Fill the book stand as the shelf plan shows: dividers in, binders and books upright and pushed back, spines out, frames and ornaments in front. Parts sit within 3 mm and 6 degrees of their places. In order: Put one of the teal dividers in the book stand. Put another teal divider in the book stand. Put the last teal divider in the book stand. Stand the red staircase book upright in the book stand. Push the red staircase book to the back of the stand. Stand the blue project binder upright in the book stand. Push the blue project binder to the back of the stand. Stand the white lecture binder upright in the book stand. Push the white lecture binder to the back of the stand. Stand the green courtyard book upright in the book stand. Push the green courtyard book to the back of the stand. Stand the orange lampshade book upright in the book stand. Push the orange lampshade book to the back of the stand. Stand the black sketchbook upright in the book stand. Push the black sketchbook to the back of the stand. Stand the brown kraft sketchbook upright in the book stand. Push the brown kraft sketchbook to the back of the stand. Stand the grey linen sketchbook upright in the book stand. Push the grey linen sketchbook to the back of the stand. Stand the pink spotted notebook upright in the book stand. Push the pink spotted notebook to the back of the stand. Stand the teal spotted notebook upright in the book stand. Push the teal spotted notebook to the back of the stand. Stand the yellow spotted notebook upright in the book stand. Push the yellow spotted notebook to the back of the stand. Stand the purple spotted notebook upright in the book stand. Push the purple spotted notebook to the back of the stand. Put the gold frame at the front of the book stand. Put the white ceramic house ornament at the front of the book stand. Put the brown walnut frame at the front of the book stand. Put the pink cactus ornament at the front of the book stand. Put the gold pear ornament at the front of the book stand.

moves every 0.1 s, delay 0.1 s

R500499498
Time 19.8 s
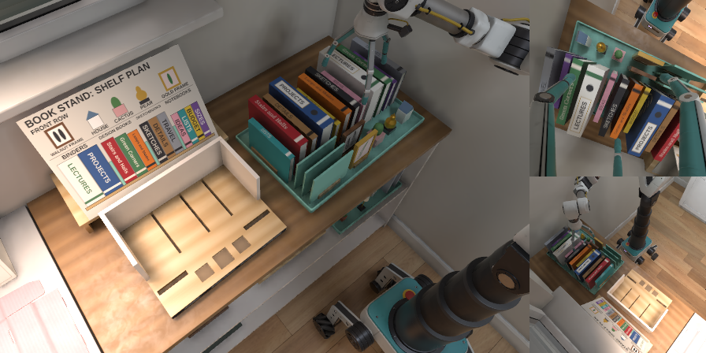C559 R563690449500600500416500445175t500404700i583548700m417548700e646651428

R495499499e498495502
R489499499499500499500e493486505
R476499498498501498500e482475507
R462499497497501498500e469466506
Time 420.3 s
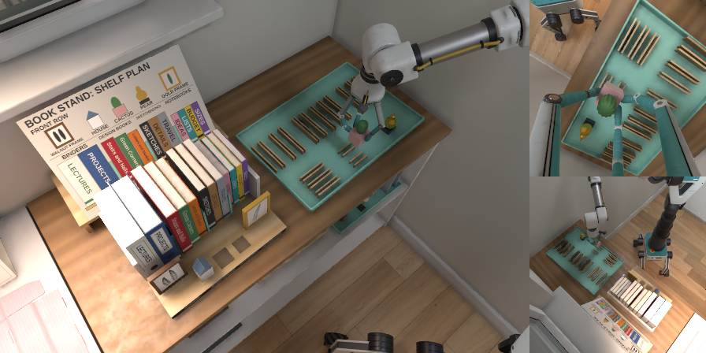C559 R560718421499600499433500575032t500457700i509507700m490507700e643611404

R459506447499499501500
R461505445499499502500
R463505443499499502500
R465504442499499502500
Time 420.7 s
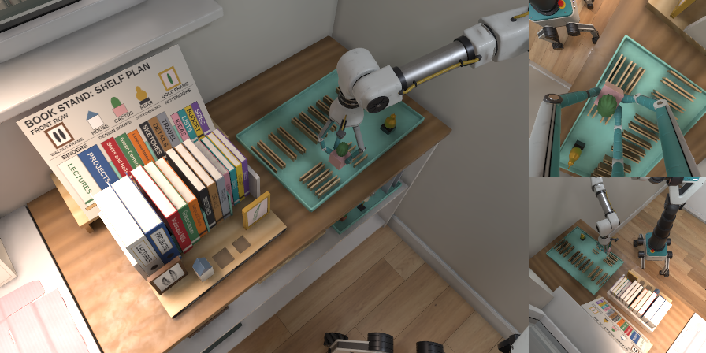C559 R547721405498600498433500574032t500457700i509507700m490507700e636618406

R466503441
R467502441499499501500
R467501441
R467500441499500501500e458529497
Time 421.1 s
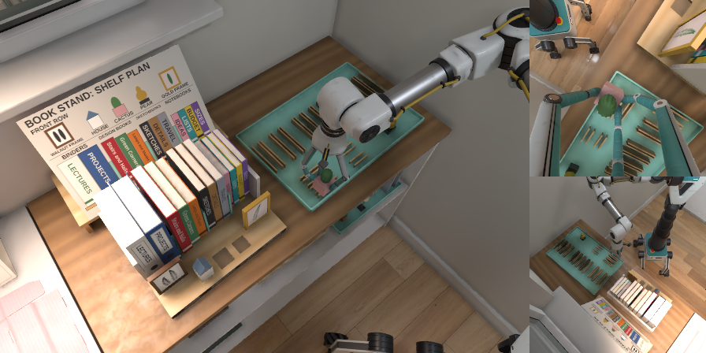C559 R535723385497600498432500573032t500457700i509507700m490507700e624628407

R466499441499500501500
R465499442499500501500
R462499444499500501500
R459499447499501501500
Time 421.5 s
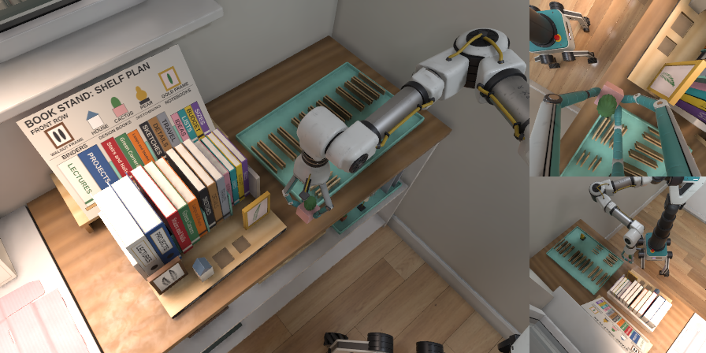C559 R521723362496600496432500573032t500457700i509507700m490507700e603642404

R454499451
R449499458500501500500
R444500465501502499500
R439501475502502499500e440515468
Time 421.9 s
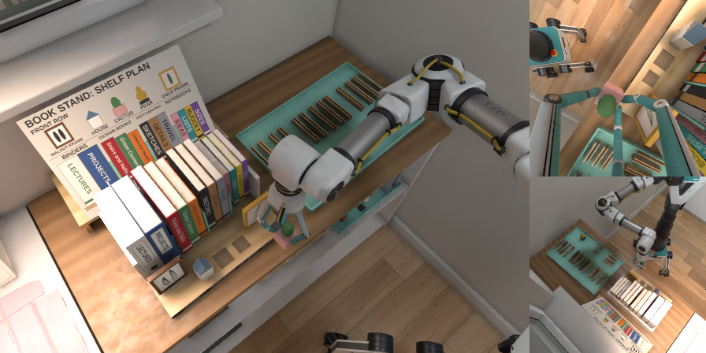C559 R507723348496600496432500574032t500457700i509507700m490507700e588650398

R437503482502502499500e443510466
R437506491502502499500e447506465
R440509496502502499500e452505464
R450513501502502499500e461504468
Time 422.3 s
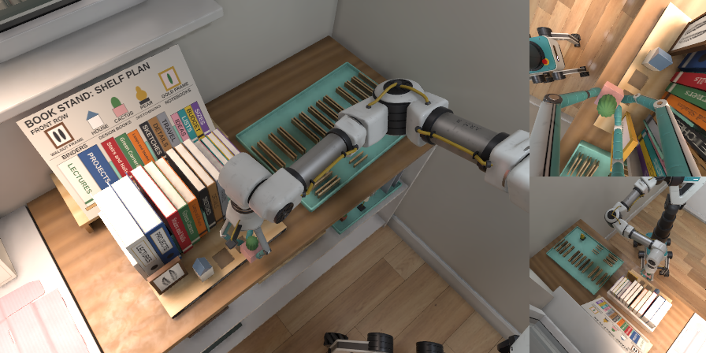C559 R485725341498600498434501575032t500457700i509507700m490507700e568655386

R462515502502502500500
R477516503
R487514502
R494510501
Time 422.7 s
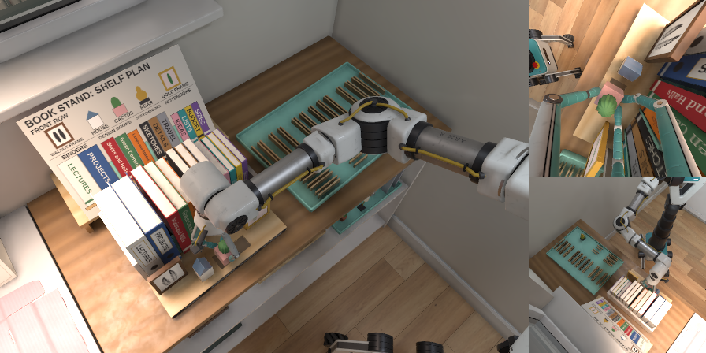C559 R470731342500600499436500577032t500457700i509507700m490507700e556656376

R497507500
R499504499501500500500
hold
R501499499
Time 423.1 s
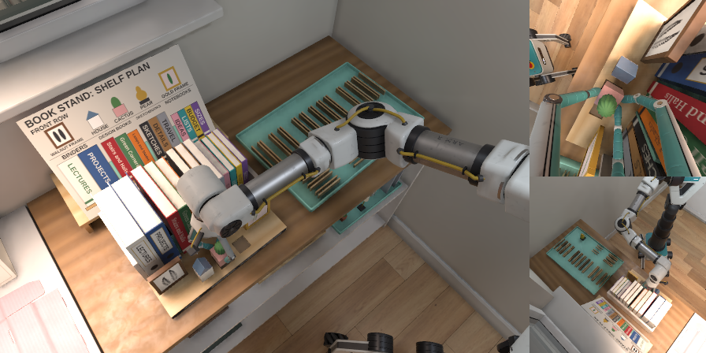C559 R468734342499600500436500577032t500457700i509507700m490507700e555657375

hold
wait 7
R501499499
R501500498499499499500
R502501498
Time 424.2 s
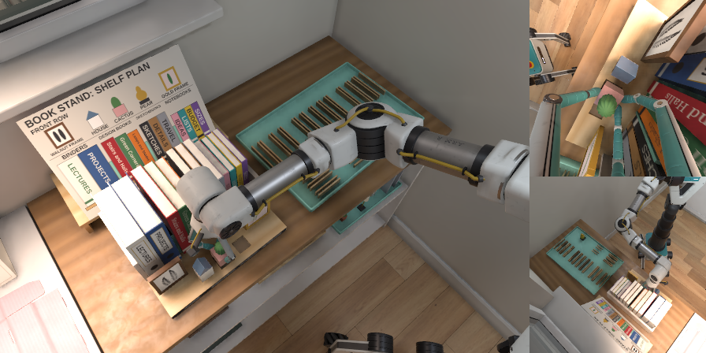C559 R468734342500600501436499577032t500457700i509507700m490507700e555657374

R502501497
R502502498500499500500
R501502498
R501503498
